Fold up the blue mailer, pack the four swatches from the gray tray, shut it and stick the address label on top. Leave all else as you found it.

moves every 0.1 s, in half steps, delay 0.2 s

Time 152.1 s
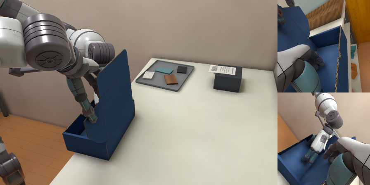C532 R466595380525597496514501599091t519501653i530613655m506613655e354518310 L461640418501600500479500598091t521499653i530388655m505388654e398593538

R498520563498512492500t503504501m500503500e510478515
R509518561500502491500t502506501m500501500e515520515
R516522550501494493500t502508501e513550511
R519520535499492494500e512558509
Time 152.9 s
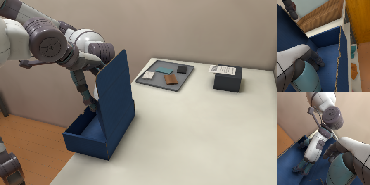C532 R467599397533594490528501596092t523501653i530613655m506614655e357518312 L461640418501600500479500598091t521499653i530388655m505388654e398593538

R495492455504504507500t499504500
R496490443503502510500
R502492446503498510500t498500500
R508496457503496510500t498498500
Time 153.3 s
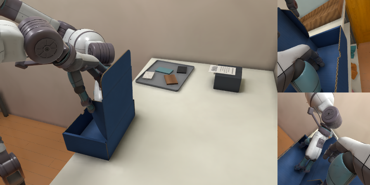C532 R465597392530595490530500595086t523507654i530613655m506614655e353521309 L461640418501600500479500598091t521499653i530388655m505388654e398593538

R508500477t499496500
R509502491t500496500
hold
R504504500t500498499
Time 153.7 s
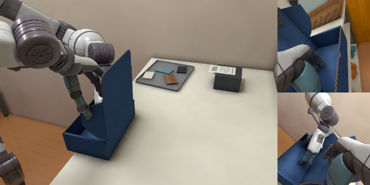C532 R465595383525597493529499596087t521506654i530613655m506614655e351523306 L461640418501600500479500598091t521499653i530388655m505388654e398593538

R504502498t500498499i500499500m500499500
R501486493t500502500i500496500m500496500
R495464487t500506500i500492500m500492500
R489448488506508503500t500510500i500490500m500490500
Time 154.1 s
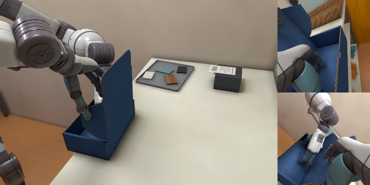C532 R465595383525597493529500596090t521503653i530613655m506613655e351523306 L461640418501600500479500598091t521499653i530388655m505388654e398593538

R484446493513516507500t500511500i500495500m500495500
R483456498518522508500t500504500i500495500m500495500
R485468502522526511500t500504500m500496500
R485476506524528510500t500503500i500496500m500498500
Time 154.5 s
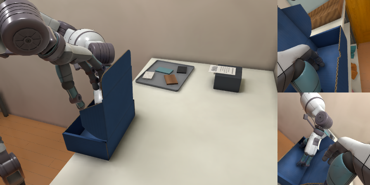C532 R462585381523597495534496594072t522512653i530603655m506604655e347517302 L461640418501600500479500598091t521499653i530388655m505388654e398593538

R487474505523528508500t500499500i500499500m500499500
R488476507521528505500t500499500m500499500
R489478506522530502500t500501500
R491480509520530498500
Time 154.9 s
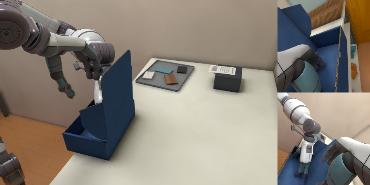C532 R458579382517598506551486585065t522516653i530600655m506601655e341514297 L461640418501600500479500598091t521499653i530388655m505388654e398593538

R495482512517530493500t500501500
R496488523514522492500e494396515
R500494516511514494500e508356544
R505496504506514494500e512352559
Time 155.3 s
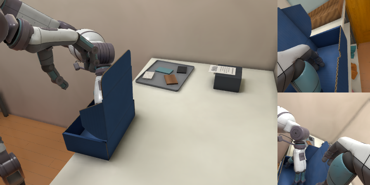C532 R455573385521596517570473566064t522516653i530600655m506600655e335503294 L461640418501600500479500598091t521499653i530388655m505388654e398593538

R506494499506514494500
R502500504506514494500
R503494505509522491500
R506488511510528485500e526382613
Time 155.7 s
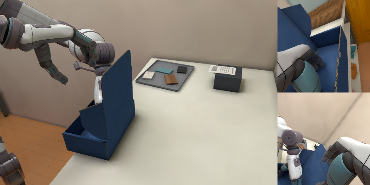C532 R454571387528594520575466557064t522516653i530600655m506600655e337476304 L461640418500600500479500598091t521499653i530388655m505388654e399593538

R507490512509532484500e525418598
R509496509509532484500e525452578
R512500505506532483500e524474560
R515502506504530482500e526494543
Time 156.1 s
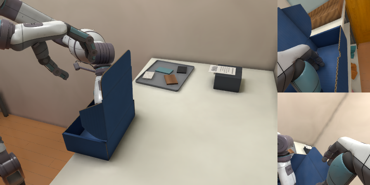C532 R454568388539589521580455541064t522516653i530600655m506600655e342454324 L461640418500600500479500598091t521499653i530387655m505387654e399593538

R519504505501530481500e528506530
R523508505501530481500e535528517
R525512504501532481500e537540509
R526514502498532480500e539552501
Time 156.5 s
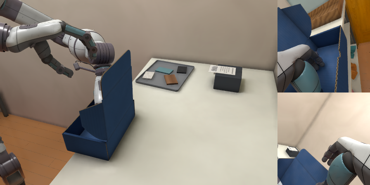C532 R457566389557581513579441518064t522516653i530600655m506600655e347451334 L461640418501600500479500598091t521499653i530387655m505387654e399593538

R529514502498530480500e541564496
R530512501498530480500e541574491
R529516502498530480500e543586490
R530516501497530479500e543594490
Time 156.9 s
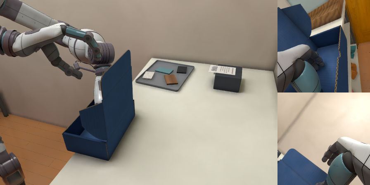C532 R463567388570572498572430500064t522516653i530600655m506600655e354461334 L461640418501600500479500598091t521499653i530387655m505387654e398593538

R534520499498530480500e542604493
R535530501499528482500e540616494
R535546497498518488500e527618483
R536558494499508494500e512624468
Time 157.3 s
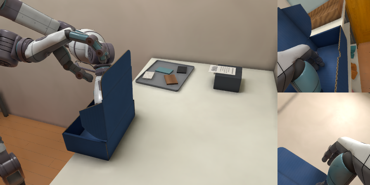C532 R468569387577561480559421486064t522516653i530600655m506600655e363480332 L461640418501600500479500598091t521499653i530387655m505387654e399593538

R537560489499502494500e500624463
R540550485499500489500e494616469
R547536486497498486500e495600482
R550532486495498482500e498594492
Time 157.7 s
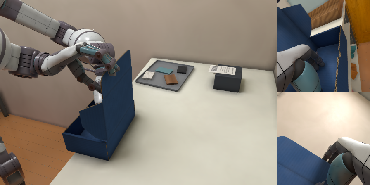C532 R475579385578556472552417482064t522516653i530600655m506600655e366506327 L461640418501600500479500598091t521499653i530387655m505387654e399593538

R542536488491498475500e498600501
R525550491490498474500e495610507
R500558500491498475500i500495500e489608506
R477560508493498479500t500501500i500496500e482602501
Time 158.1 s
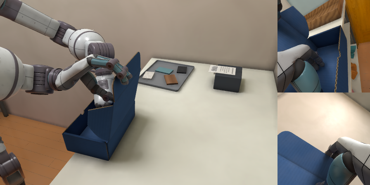C532 R483585383585544470541410486066t521517653i530604654m506600655e366526325 L461640418501600500479500598091t521498653i530387655m505387654e399593538

R464558513495498487500t500506500i500491501m500497500e476594493
R464544513498500492500t500512499i500489501m500495499e472576490
R470536512t501515498i500488500m500492498e469568490
R482530508t500494500i500496500m500497499e472556490
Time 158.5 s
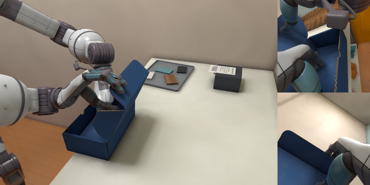C532 R479594384590529469528404491067t522518653i530607654m506602655e362546324 L461640418501600500479500598091t521498653i530387655m505387654e399593538

R493522504500498500500e483534494
R504510500m500499500e491514496
R519490497502498504500i499497500e489510492
R527474492502500508500m500497500e482514485
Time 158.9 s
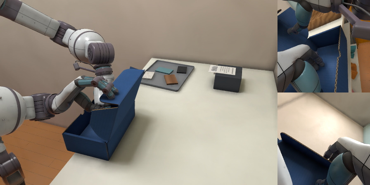C532 R473598386591528469526404491057t522524653i530601655m506601654e357557322 L461640418501600500479500598091t521498653i530387655m505387654e399593538

R524452494505500513500e473514472
R511438496506498519500i500497500e465516465
R489436504509498525500i500499500e456520462
R466446512511498528500i501501500m500501500e465508465
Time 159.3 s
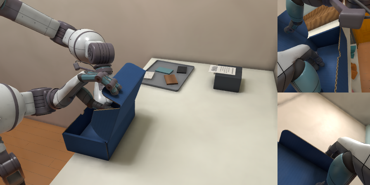C532 R477593385589533469531405489064t522516653i529599655m506600654e353560319 L461640418501600500479500598091t521499653i530387655m505387654e399593538

R454452516512498530500e478486469
R455458518510500531500e490470474
R461468517509500525500i500501500e495472482
R473480513505500518500
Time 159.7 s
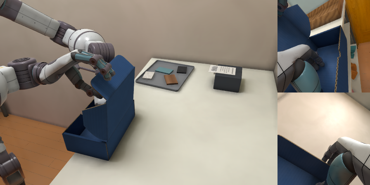C532 R470581387581552472550415483064t522516653i530599655m506600654e346561312 L461640418501600500479500598091t521499653i530387655m505387654e399593538

R489492504503500510500
R501500502
hold
hold
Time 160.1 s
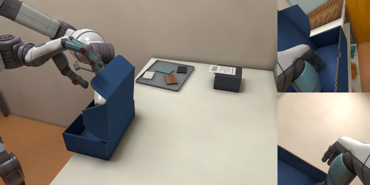C532 R462576390573564475561423479064t522516653i530600655m506600654e346556309 L461640418501600500479500598091t521499653i530387655m505387654e398593538

hold
hold
hold
R506504499
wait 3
L500528504
L501524506
L509522513
L522522522501502502500
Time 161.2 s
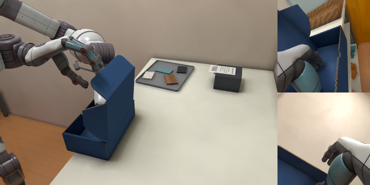C532 R462576390573564475561423479064t522516653i530600655m506600654e346556309 L461640418501600500479500598091t521499653i530387655m505387654e398593538

L535522533
L544522542
R504504500 L548522545501502502500
L550522545
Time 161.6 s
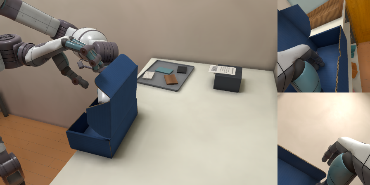C532 R462576390573564475561423479064t522516653i530600655m506600654e346556309 L465640421500600500480500598091t522498653i530387655m506387654e399591539

L548522546
L548522545
L548522545500502500500
L548522545e504500498
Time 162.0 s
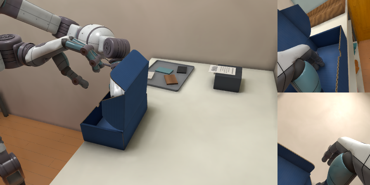C532 R463576390573564475561423479064t522516653i530600655m506600654e346556309 L475640430500600500481500598091t522498653i530387655m506387654e401588541

L539522538e503502496
L530522529e501502497
L517522518e499504498
Le496506497
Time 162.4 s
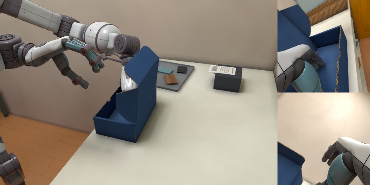C532 R462576390573564475561423479064t522516653i530600655m506600654e346557309 L484640437500600500482500598091t523498653i530387655m506387654e403586541

hold
hold
hold
L500522504501502502500
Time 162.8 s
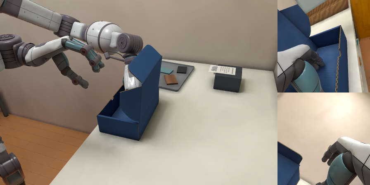C532 R462576390573564475561423479064t522516653i530600655m506600654e346556309 L487640439500600500482500598091t523498653i530387655m506387654e403586541

hold
R503502501
hold
hold
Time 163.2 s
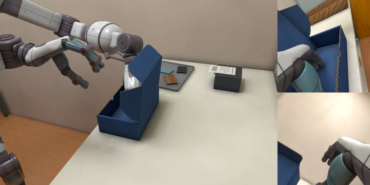C532 R462576390573564475561423479064t522516653i530600655m506600654e346556309 L487640439500600500482500598090t523498653i530387655m506387654e403586541

hold
R496502500506498503500t500504500i500496500m500497500 L498500505
R483500498514494508500t500507500i500493500m500493500 L497474504
R470498496522492511500t500510500i500490500m500490500e467502470 L493438499t499500500
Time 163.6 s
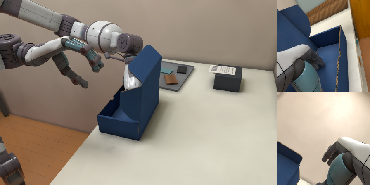C532 R462576390573564475561423479064t522516653i530600655m506600654e346556309 L487640439500600500482500598090t523498653i530387655m506387654e403586541

R462496494527490512500t500511500i500489500m500489500e460502465 L486408499500498500500
R460498494530490513500t500509500i500495500m500495500e456506465 L480404509500494500500
R467502493531490515500t500502500i500495500m500495500 L477414524500486500500
R479510491529488516500t500502500 L477434540501476502500
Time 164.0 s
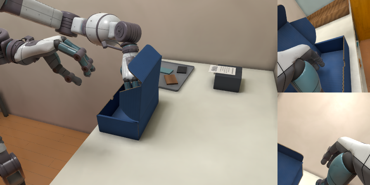C532 R456576390568573492569433471041t522527653i530588655m506589654e340557304 L485626440500600500481500598089t522497653i530387655m506387655e404582544

R491518487529488516500i500497500m500499500 L475452550501472502500
R501520486530490513500t500510498i500492498m500497499e464508476 L480466547501474502500
R509526484530490513500t500501500i500499500m500499500e469506481 L485476536501480502500
R520534478531490515500i500502500e471508484 L492488518501488502500
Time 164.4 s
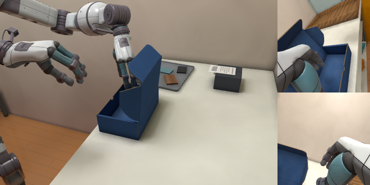C532 R451578388559580514578449463035t522530653i530585655m506586654e330560298 L480612449500600500465500593089t521497653i530387655m506387655e396581550

R528538476531488515500i500504501e475508488
R532542475530488513500e481504490
R533544477530490513500
R531544478531490515500
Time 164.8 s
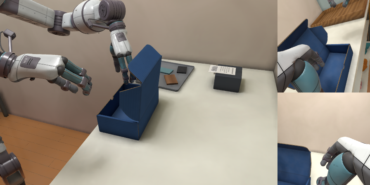C532 R455585385548580537585467460034t522531653i530585655m506585654e324561294 L478610452500600500457500591089t521497653i530387655m506387655e391582551

R531542478531490515500
R538542477528490514500
R546542477528490514500e525464500
R562534480525490512500e546448509
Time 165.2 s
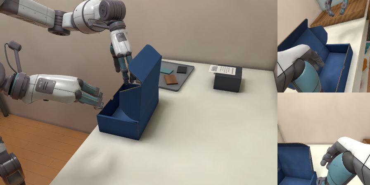C532 R461593382538575555590483461034t522531653i530585655m506585654e323560293 L478610452499600500458500591089t521497653i530387655m506387655e391582551

R574524482521492509500e564438521
R575510486513496507500e564446529
R564500492e552464528
R537498498500502500500e531486519
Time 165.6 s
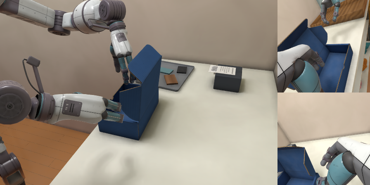C532 R475600378526565572594499466034t522530653i530585655m506585654e332550295 L478610452499600500458500591089t521497653i530387655m506387655e391582551

R513500499
hold
hold
hold
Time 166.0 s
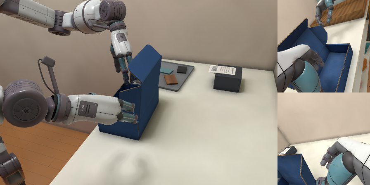C532 R482599377526564572594500466034t522530653i530585655m506585654e340545299 L478610452499600500458500591089t521497653i530387655m506387655e391582551

hold
R498500501 L500500500
R496500502 L498496501
hold
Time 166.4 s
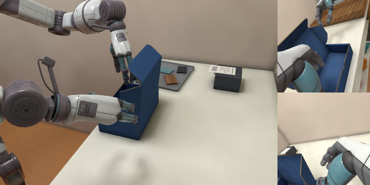C532 R482599377526564572594500466034t522530653i530585655m506585654e339545299 L478610452499600500458500591089t521497653i530387655m506387655e391582551

R498500501
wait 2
R499502498 L499500498
R498500496 L498500496 B500501501
R499500494 L499500494
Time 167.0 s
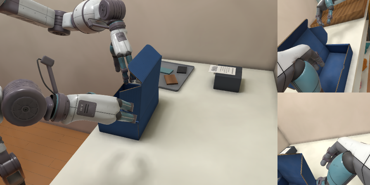C532 R481599378526564572594500466034t522530653i530585655m506585654e339545299 L478609452499600500458500591089t521497653i530387655m506387655e391582552

R500500491 L500500491 B499502502
R498502488 L500500488500502500500 B498502502
R496500484 L500500484 B497503503
R495500482500502500500 L499500482 B497504504
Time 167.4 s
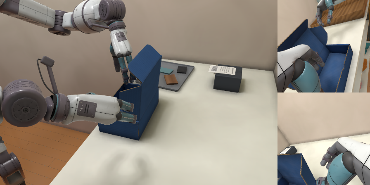C532 R481599377526564572594500466034t522530653i530585655m506585654e339545299 L478609452499600500457500590089t521497653i530387655m506387655e392582552

R493500479 L497500479500502500500 B496504505
R494502476500502500500 L500502475 B496505505
R493500472500502500500 L499500473499502498500 B496505505
R492500470500502500500 L500500470499504498500 B496506506
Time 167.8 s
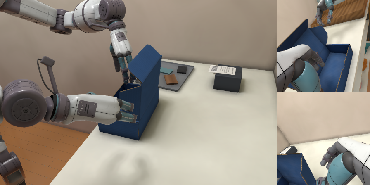C532 R481599378526564572594500466034t522530653i530585655m506585654e339545300 L478609452499600500458499591089t521497653i530387655m506387655e393581554

R491500466500504500500e482490485 L499500466 B495506507
R490500465 L500500463500502500500 B494507508
R489498463500502500500 L498500463500504500500 B494508508
R489500460500504500500 L497500461498504501500 B494508508
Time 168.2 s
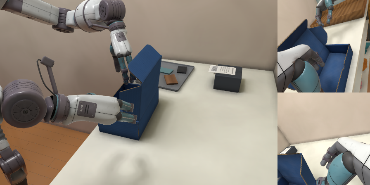C532 R481599377526564572594500466034t522530653i530585655m506585654e339544301 L478609452500600500458500591089t521497653i530387655m506387655e396580557

R489500456500504500500 L499500457498504501500 B493508509
R488500454500504500500 L497500454 B493508510
R487498452 L496498452500504500500 B493509510
R487500452500504500500e477490483 L496500452500504500500 B493510510
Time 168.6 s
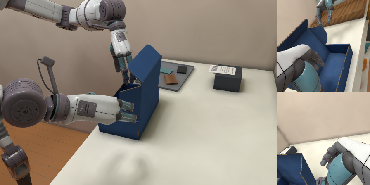C532 R481599377526564572594500466034t522530653i530585655m506585654e338543303 L478609452499600500458500591089t521497653i530387655m506387655e400578562

R488502449e476488481 L501500452500504500500 B492510510
R488500449500504500500 L500500450497504499500 B492510510
R485502449500504500500 L496500447497504499500 B492510511
R484498447500504500500 L495498446500504500500 B492510511
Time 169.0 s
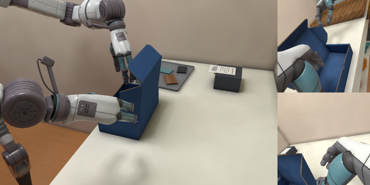C532 R482599377526564572594500466034t522530653i530585655m506585654e338541305 L478609452499600501458499591089t521497653i530387655m506387655e405575567

R484498447500504500500 L498498446500506500500 B491510511
R485500444500506500500e471494481 L500500445 B491510511
R486500446e472494483 L498500446498504501500 B492510511
R486498446500504500500 L498500446498504501500 B492511511
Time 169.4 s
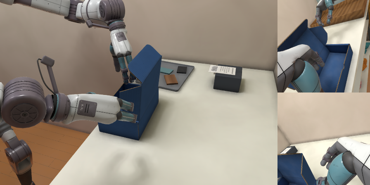C532 R481599378526564572594500466034t522530653i530585655m506585654e337542308 L478609452499600501458499591089t521497653i530387655m506387655e411572571

R485504444500504500500 L498502446500504500500 B492511511
R485502444500504500500 L498502446499504498500 B491511511
R486500446500504500500 L498498446499506498500 B491510511
R485500449500506500500 L496498447 B492510511
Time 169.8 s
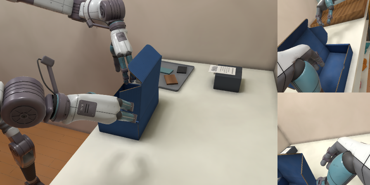C532 R482599378526564572594500466034t522530653i530585655m506585654e336542311 L478610452499600501457499590089t521497653i530387655m506387655e415572574

R485500449e475498484 L497498449500504500500 B492510511
R487500448500504500500e475498484 L499500448498504501500 B492510511
R489500451500504500500 L500502450498504501500 B493509510
R488498454500504500500 L499500453500504500500 B493509510
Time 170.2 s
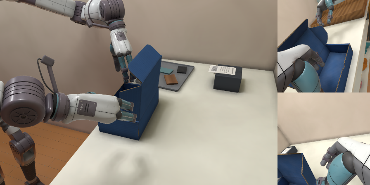C532 R481599378526564572594500466034t522530653i530585655m506585654e334543315 L478609453500600500458499591089t521497653i530387655m506387655e417577575

R487500452500504500500 L497500454500504500500 B493509510
R486502455500504500500 L496498456499504498500 B493509509
R488500458500504500500 L498500460499504498500 B493508508
R490500462 L499500462 B494508508
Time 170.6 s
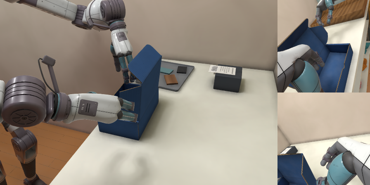C532 R482599378526564572594500466034t522530653i530585655m506585654e334544318 L478609453499600500458499591089t521497653i530387655m506387655e418582574

R490500462500502500500e482500492 L499500462500502500500 B494507508
R491500464500504500500 L499500464500504500500 B495507507
R493498467 L498500467 B495506507
R491502471500502500500 L498500471500502500500 B495506506
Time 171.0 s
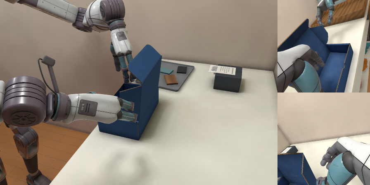C532 R482599378526564572594500467034t522530653i530585655m506585654e332546321 L478609453500600500457500590089t521497653i530387655m506387655e419586573

R492500473500502500500 L499500473500502500500 B496505506
R494498476500502500500 L499498478 B497504505
R496502480 L500502479500502500500 B497504504
R497504481500502500500 L501502481 B497504503
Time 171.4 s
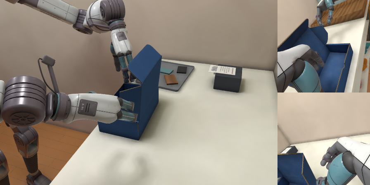C532 R482599378526564572594500466034t522530653i530585655m506585654e332546324 L478609453500600500458500591089t521497653i530387655m506387655e419588573

R497500486 L501500486 B497503503
R497498490 L499498489 B498502503
hold
R499500494 L499500494
